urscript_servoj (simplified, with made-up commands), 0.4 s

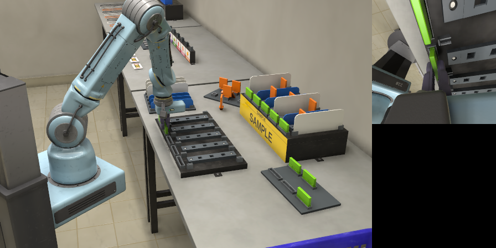R joints 39 34 44 130 -55 38 -27, 440 -32 50, 0 0 -100, 84 -55 0, 7. Torso joints 467. Base. Camera -619 -1114 765, 67 61 -42, 67 -74 -1
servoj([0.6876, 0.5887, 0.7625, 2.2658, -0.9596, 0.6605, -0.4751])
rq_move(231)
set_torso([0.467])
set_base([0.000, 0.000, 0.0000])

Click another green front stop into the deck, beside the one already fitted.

servoj([0.6878, 0.5885, 0.7634, 2.2643, -0.9561, 0.6631, -0.4796])
rq_move(185)
set_base([0.000, 0.000, -0.0004])
